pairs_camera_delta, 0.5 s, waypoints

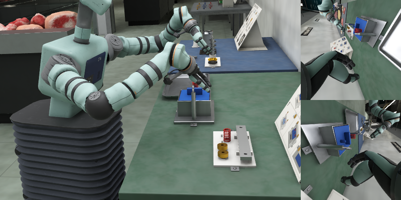R 201 -44 1413, 69 71 14, 14 -32 93, 38, tips 13 14 104, 20 64 105, 6 64 105. L 251 -219 1758, 66 71 25, -3 -31 95, 22, tips 13 -22 105, 20 -56 105, 6 -57 106. Base. Camera 558, -6 -95 -31

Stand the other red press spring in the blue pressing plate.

R: position x=+24 y=+88 z=-130 rotation rx=-0.6 ry=+0.9 rz=-1.7 grip=+1 thumb thumb_x=+0 thumb_y=+0 thumb_z=+0 index index_x=+0 index_y=+0 index_z=+0 middle middle_x=+0 middle_y=+0 middle_z=+0 | L: position x=+0 y=+0 z=+0 thumb thumb_x=+0 thumb_y=+0 thumb_z=+0 index index_x=+0 index_y=+0 index_z=+0 middle middle_x=+0 middle_y=+0 middle_z=+0 | base forward=+0 left=+0 turn_left=+0.0
